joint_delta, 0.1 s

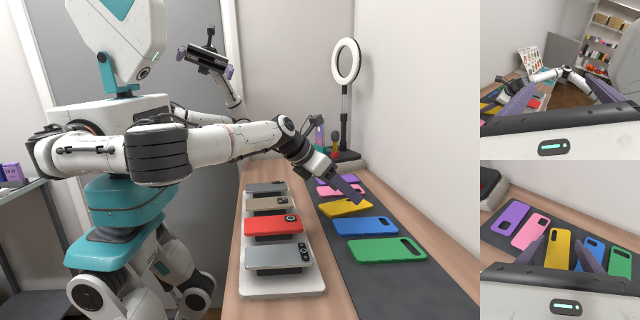R joints 95 25 -99 88 -119 51 52, 657 -28 55, 63 28 -72, 41 -91 0, 79. L joints 70 21 -3 133 -85 88 49, 308 25 406, 23 -95 -18, -86 -29 43, 128. Torso joints 311. Camera 521 -683 368, -19 93 -30, 98 17 -10

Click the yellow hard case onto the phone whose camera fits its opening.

R498501499500497498502500
